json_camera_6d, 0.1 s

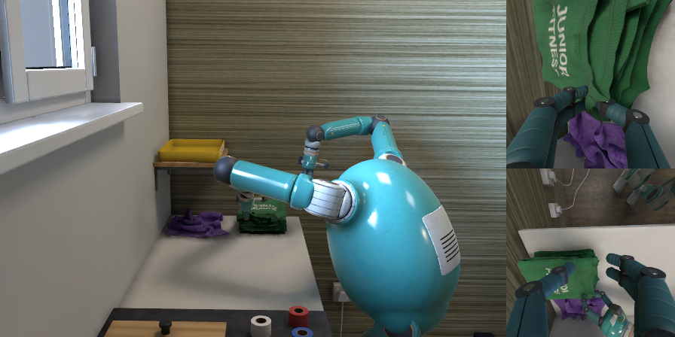R 204 86 2026, -19 96 21, 1 21 -98, 45, tips 0 -31 146, 12 30 146, -12 30 147. L -27 185 2068, 0 53 85, -1 85 -53, 1, tips 0 9 143, 12 -10 145, -12 -10 145. Base. Camera 702, 1 -98 -21
{"right": {"position": [0.204, 0.086, 2.026], "rotation": [0.982, 0.180, 0.049, 0.010, 0.212, -0.977], "gripper": 0.045, "thumb": [0.000, -0.031, 0.146], "index": [0.012, 0.030, 0.146], "middle": [-0.012, 0.030, 0.147]}, "left": {"position": [-0.027, 0.185, 2.068], "rotation": [1.000, 0.007, 0.001, -0.005, 0.846, -0.533], "gripper": 0.001, "thumb": [0.000, 0.009, 0.143], "index": [0.012, -0.010, 0.145], "middle": [-0.012, -0.010, 0.145]}, "base": [0.000, 0.000, 0.000]}

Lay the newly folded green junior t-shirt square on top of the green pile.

{"right": {"position": [0.204, 0.086, 2.026], "rotation": [0.982, 0.180, 0.049, 0.009, 0.212, -0.977], "gripper": 0.045, "thumb": [0.000, -0.031, 0.146], "index": [0.012, 0.030, 0.146], "middle": [-0.012, 0.030, 0.147]}, "left": {"position": [-0.027, 0.179, 2.064], "rotation": [1.000, 0.008, 0.000, -0.007, 0.846, -0.533], "gripper": 0.000, "thumb": [0.000, -0.007, 0.135], "index": [0.012, 0.004, 0.139], "middle": [-0.012, 0.003, 0.139]}, "base": [0.000, 0.000, 0.000]}
